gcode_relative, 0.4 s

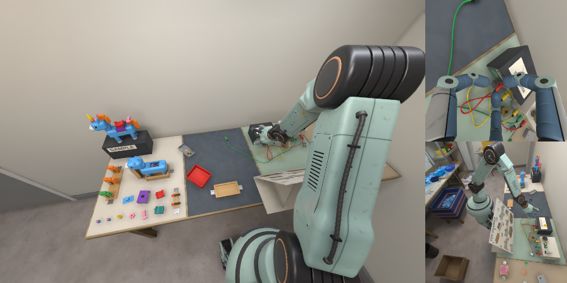R 519 -177 112, 55 -4 -83, 42 -85 32, 26, tips 0 -21 133, 18 11 133, -18 10 132. Base. Camera 44 196 748, 61 -11 -78, -18 -98 0

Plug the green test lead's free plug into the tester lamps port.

G91 G1 X38.6 Y78.3 Z-17.1 A1.2 B1.7 C3.5 S26.0
